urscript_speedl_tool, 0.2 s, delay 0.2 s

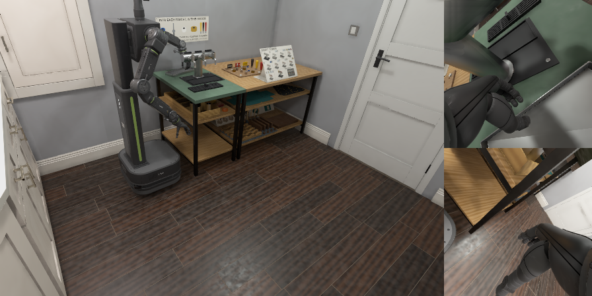R -245 973 1648, 5 98 -19, 72 10 69, 81, tips 13 -10 103, 18 89 104, 3 90 105, -11 90 102, -24 88 86. L -316 698 2417, -22 96 16, -78 -27 56, 26, tips 13 -20 104, 18 -58 105, 3 -58 105, -10 -59 102, -23 -61 92. Base. Camera 1515, 3 55 84, 100 -5 0

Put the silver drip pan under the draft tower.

speedl(in_tool([0.000, 0.000, 0.000, 0.00, 0.00, 0.00]), a=5) # right
rq_move(0) # right
set_thumb([0.000, 0.000, 0.000]) # right
set_index([0.000, 0.000, 0.000]) # right
set_middle([0.000, 0.000, 0.000]) # right
set_ring([0.000, 0.000, 0.000]) # right
set_little([0.000, 0.000, 0.000]) # right
speedl(in_tool([-0.004, -0.029, 0.075, -0.01, -0.02, 0.02]), a=5) # left
rq_move(174) # left
set_thumb([0.000, 0.000, 0.000]) # left
set_index([0.000, 0.000, 0.000]) # left
set_middle([0.000, 0.000, 0.000]) # left
set_ring([0.000, 0.000, 0.000]) # left
set_little([0.000, 0.000, 0.000]) # left
set_base([0.000, 0.000, 0.00])
